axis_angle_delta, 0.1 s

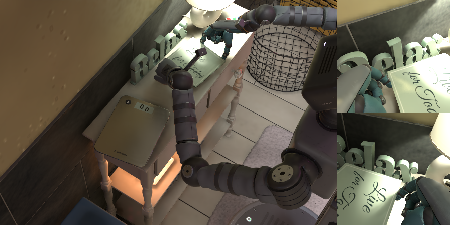R 493 -226 58, 8 45 -89, 98 -18 -1, 52, tips 14 1 125, 14 92 125, 6 44 74, -10 40 66, -22 39 60. L 532 -76 57, -9 -46 -88, -99 17 1, 51, tips 12 -2 124, 14 -92 126, 6 -44 74, -10 -41 66, -21 -39 59. Camera -15 859 1485, 29 -47 -84, -84 -55 2

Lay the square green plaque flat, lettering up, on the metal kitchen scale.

right position: 0.0 0.4 0.1; rotation: 0.55 -0.25 0.80 0.5; gripper: 5.1; thumb: 0.3 -0.1 0.0; index: 0.1 0.0 0.0; middle: 0.0 0.0 -0.1; ring: 0.0 0.0 -0.2; little: 0.1 0.0 -0.1
left position: -0.2 -0.2 0.2; rotation: -0.71 -0.21 -0.67 0.3; gripper: 5.0; thumb: 0.3 0.0 0.0; index: 0.2 0.0 0.0; middle: 0.0 0.0 0.0; ring: 0.0 0.0 -0.1; little: 0.1 0.0 0.0
